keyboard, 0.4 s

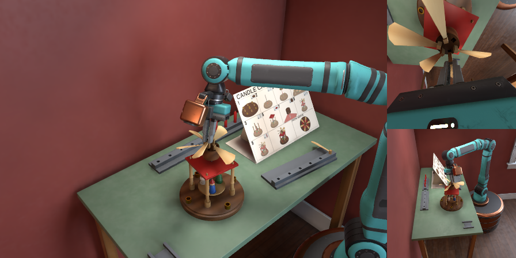R 21 682 955, -15 94 -32, 90 -1 -44, 8. Camera 961, -2 56 83, 100 4 0

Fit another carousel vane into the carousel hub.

> d1 s1 x8
